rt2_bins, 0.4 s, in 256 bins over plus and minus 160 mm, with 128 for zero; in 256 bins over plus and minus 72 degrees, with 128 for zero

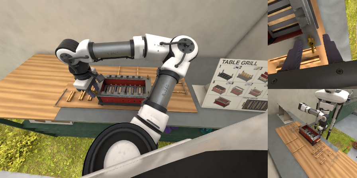R 563 103 151, 0 0 -100, -91 41 0, 40. Base. Head -16 53. Camera 242 -21 535, 58 -17 -80, -28 -96 0

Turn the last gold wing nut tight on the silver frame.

0 106 117 132 129 128 143 162 128 128 128 128 128
